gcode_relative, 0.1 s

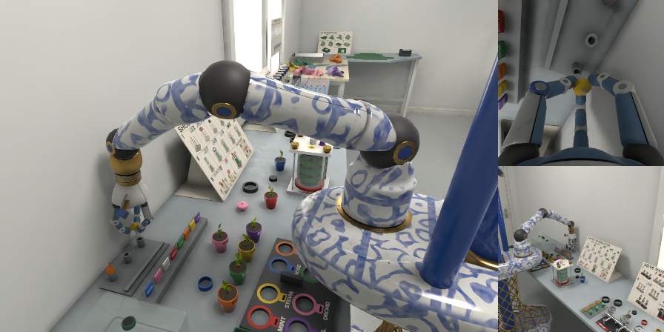R 633 190 76, 10 3 -99, 99 9 10, 20, tips 0 -16 146, 18 10 147, -15 8 146. Base. Camera 60 607 602, 40 -78 -48, -89 -45 -2

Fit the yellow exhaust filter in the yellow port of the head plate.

G91 G1 X-2.4 Y-2.9 Z14.9 A0.0 B0.0 C-1.5 S4.8
